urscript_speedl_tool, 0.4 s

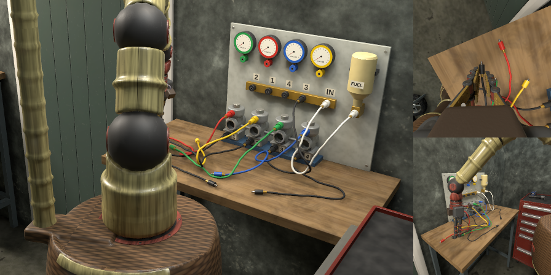R -149 682 1635, -6 100 7, 78 0 62, 13. Base. Camera 746, 1 39 92, 100 -3 0

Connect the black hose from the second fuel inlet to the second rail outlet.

speedl(in_tool([-0.097, -0.080, -0.222, -0.07, 0.02, 0.54]), a=5)
rq_move(255)
set_base([0.000, 0.000, 0.000])
